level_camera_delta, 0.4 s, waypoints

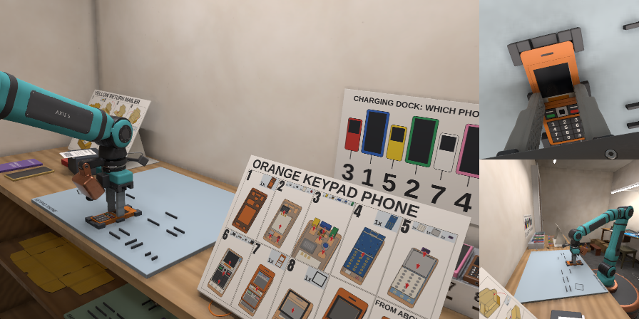R -324 459 1004, 0 100 0, 76 0 -65, 34. Base. Camera 496, 1 28 96, 100 -5 0

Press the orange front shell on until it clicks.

R500492500500500500501 B500500500
